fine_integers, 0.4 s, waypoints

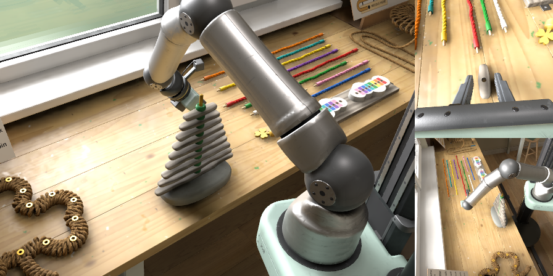R 111 -564 792, -66 -19 -73, -28 96 0, 37. Base. Camera 449 481 1617, -24 -72 -65, -96 26 7
11092,-56430,79200,3455,-23660,1334,3699,0,0,0

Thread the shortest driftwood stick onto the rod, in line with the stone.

10407,-56657,77800,3479,-23665,1360,3699,-51,-19,3
